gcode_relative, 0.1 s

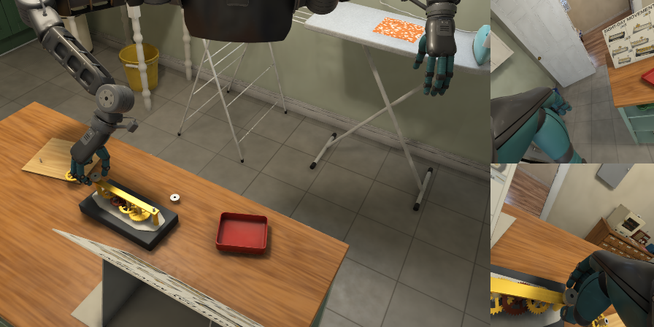R 503 -355 104, 0 1 -100, 66 -75 -1, 31, tips 15 24 124, 24 70 125, 7 70 125, -10 40 66. L 381 467 377, 0 0 -100, -100 0 0, 96, tips 15 12 123, 21 -106 124, 4 -106 125, -13 -107 122. Base. Camera 1291 45 906, -73 0 -68, -3 100 3

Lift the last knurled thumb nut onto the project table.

T1 G91 G1 X0.0 Y0.0 Z0.0 A-0.1 B0.0 C-11.6 S30.8
